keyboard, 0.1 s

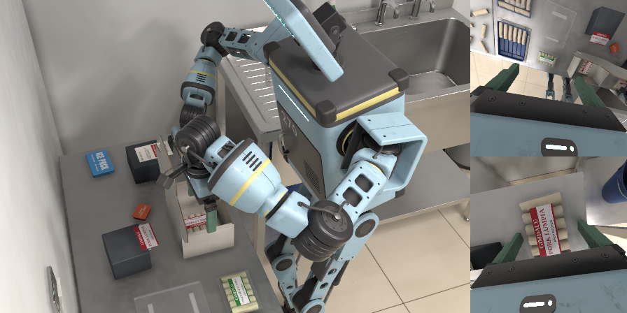R -170 1313 1533, -15 92 37, 92 0 38, 109. L -72 926 861, 0 100 0, -38 0 92, 110. Base. Camera 1329, 0 67 75, 100 0 0

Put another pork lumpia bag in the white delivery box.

R> f1 x28
